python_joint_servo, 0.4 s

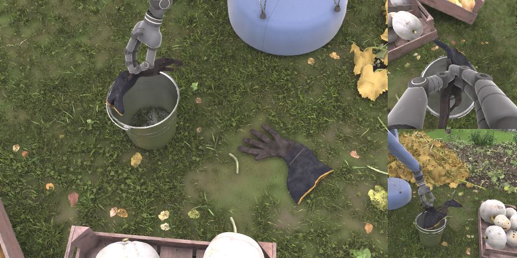R joints 51 104 -104 122 -23 -52 -115, 329 -815 422, 25 -56 -79, -92 -40 -1, 0, tips 0 -6 174, 15 1 176, -15 12 178. Torso joints 387. Camera 1311 -914 1680, -47 13 -87, 38 92 -6
arm.servo_j([0.885, 1.817, -1.817, 2.123, -0.397, -0.915, -1.999])
arm.gripper.move(0.000)
arm.move_thumb(0.000, -0.006, 0.174)
arm.move_index(0.015, 0.001, 0.176)
arm.move_middle(-0.015, 0.012, 0.178)
torso.move(0.387)

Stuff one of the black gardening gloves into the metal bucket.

arm.servo_j([0.871, 1.679, -1.888, 1.939, -0.364, -0.731, -1.973])
arm.move_thumb(0.000, 0.008, 0.166)
arm.move_index(0.015, -0.011, 0.170)
arm.move_middle(-0.015, -0.005, 0.170)
torso.move(0.386)
